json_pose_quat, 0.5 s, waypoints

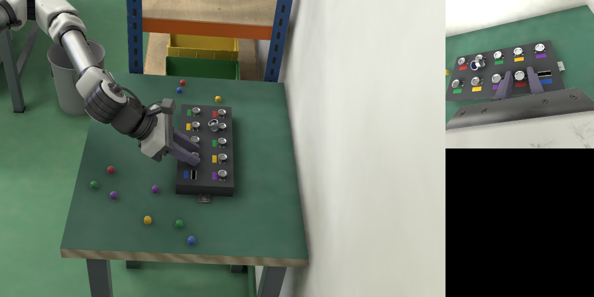R 772 -73 845, 78 -11 -62, -13 -99 0, 31. Camera 577 -927 1701, 21 69 -69, 97 -22 8
{"arm": {"position": [0.772, -0.073, 0.845], "rotation": [0.030, 0.897, -0.059, 0.437], "gripper": 0.031}}

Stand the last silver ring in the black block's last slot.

{"arm": {"position": [0.776, -0.068, 0.869], "rotation": [0.010, 0.908, -0.013, 0.419]}}
